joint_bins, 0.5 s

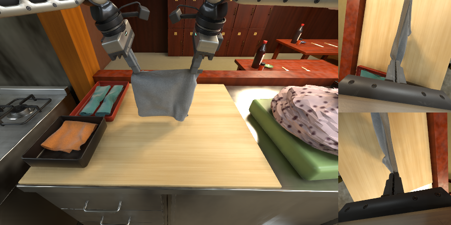R joints 119 20 -110 72 113 -74 -41, 563 -79 229, 25 13 -96, 97 -3 25, 2. L joints 115 28 -105 74 113 -73 -50, 569 106 230, 25 -27 -93, -96 3 -26, 2. Torso joints 474. Base. Head 0 40. Camera 125 0 415, 77 0 -64, 0 -100 0

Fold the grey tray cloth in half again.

128 128 128 128 128 128 128 7 128 128 128 128 128 128 128 7 128 128 128 128 128 128
